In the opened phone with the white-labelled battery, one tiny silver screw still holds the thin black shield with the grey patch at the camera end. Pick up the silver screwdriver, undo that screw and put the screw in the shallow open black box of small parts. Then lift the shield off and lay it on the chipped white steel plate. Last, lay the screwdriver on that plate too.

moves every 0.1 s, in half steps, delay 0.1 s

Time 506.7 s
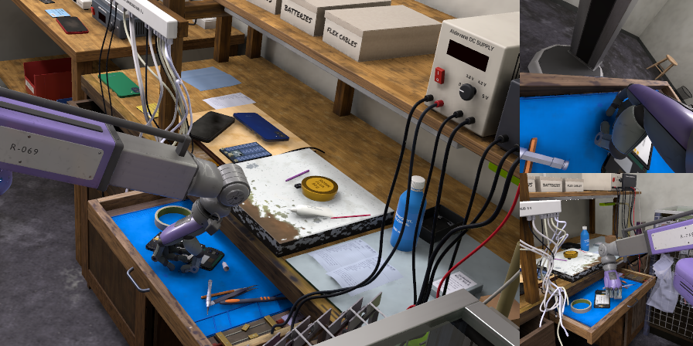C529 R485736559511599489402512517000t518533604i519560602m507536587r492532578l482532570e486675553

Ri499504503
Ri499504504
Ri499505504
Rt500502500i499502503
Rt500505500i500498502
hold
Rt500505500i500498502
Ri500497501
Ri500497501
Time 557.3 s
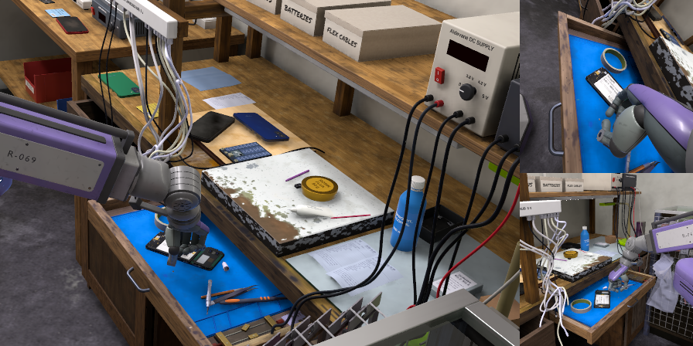C529 R483729556493598480517521596000t517539604i519558603m506537586r492531578l482532570e463665532

Ri500497499
Rt500501500i500497499
Rt500501500
Rt500502500
hold
Rt500502500
Rt500498499i500501500
Rt501501497i501498498m500499499r500500498l501500499
Rt501504496i501495497m500498496r500499496l502499496
Rt501507495i501493496
Rt500504498i500496498m500498496r500499496l502499496
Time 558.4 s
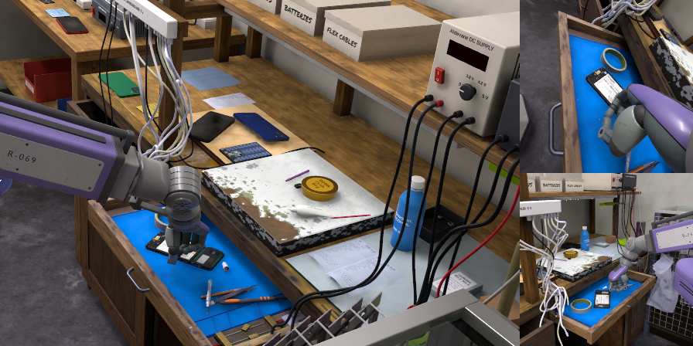C529 R483729556493598480517521596000t518542603i520553601m506535584r492531576l482531568e463665532

Rt500499500i500501500m500499496r500499496l502499496
Rm500499496r500499496l501499496
Ri500499500m500499496r500499496l501500498
Rt500501500
hold
Ri500498500
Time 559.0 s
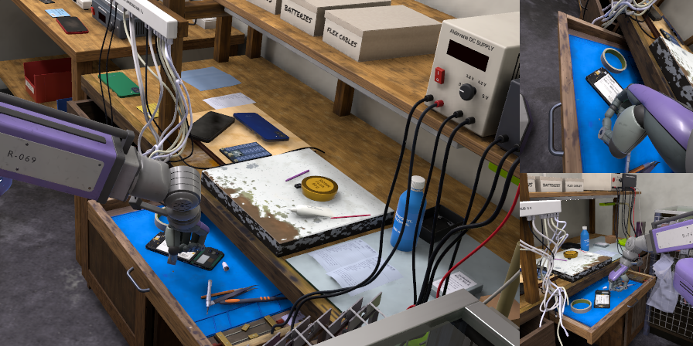C529 R483729556493598480517521596000t517541604i520553602m506533578r492529571l484530562e463665532

hold
Ri501497500
Ri501497500
hold
Ri500497500
hold
Ri500497500
Ri500497500
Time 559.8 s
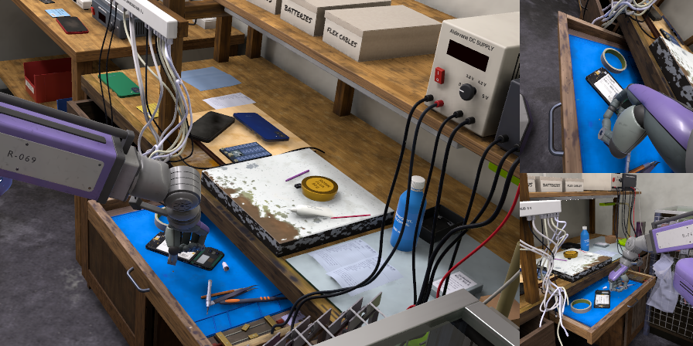C529 R483729556493598480517521596000t517540604i520551604m506533578r492529571l484530562e463665532

hold
Ri500497500
Ri501494500
hold
Ri500494500
Ri498494500
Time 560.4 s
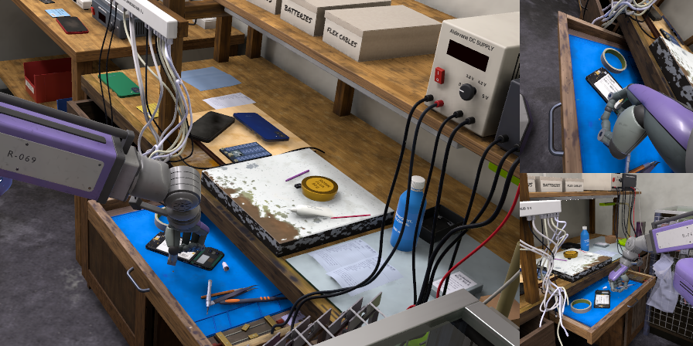C529 R483729556493598480517521596000t517538605i523547606m506533578r492529571l484530562e463665532

hold
Ri498494499
Ri498494499
Ri499494499
Ri499494499
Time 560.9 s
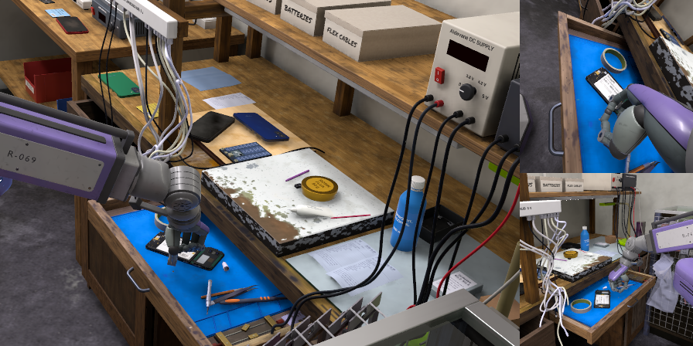C529 R483729556493598480517521596000t516537607i522545610m506533578r492529571l484530562e463665532

Ri498494499
hold
Ri499492497
Ri499491495
hold
